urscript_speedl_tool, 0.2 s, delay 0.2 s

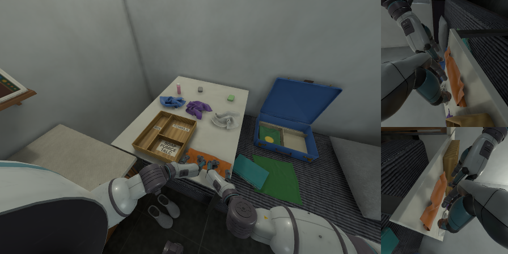R 156 624 265, 45 52 72, -84 -3 54, 37, tips 21 29 153, 30 87 154, 6 87 154. L 14 621 318, 21 53 82, -97 4 22, 37, tips 21 -29 153, 30 -87 154, 6 -87 154. Base. Head 22 49. Camera 689, 0 75 66, 100 0 0

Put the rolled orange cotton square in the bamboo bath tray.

speedl(in_tool([-0.028, -0.007, 0.000, 0.42, 0.38, 0.33]), a=5) # right
rq_move(102) # right
set_thumb([0.000, -0.038, 0.000]) # right
set_index([0.000, 0.035, 0.000]) # right
set_middle([0.000, 0.039, 0.000]) # right
speedl(in_tool([-0.028, 0.005, 0.003, -0.37, 0.38, -0.30]), a=5) # left
rq_move(103) # left
set_thumb([0.000, 0.038, 0.002]) # left
set_index([0.000, -0.035, 0.000]) # left
set_middle([0.000, -0.039, 0.000]) # left
set_base([0.000, 0.000, 0.00])
set_head([0.00, 0.00])
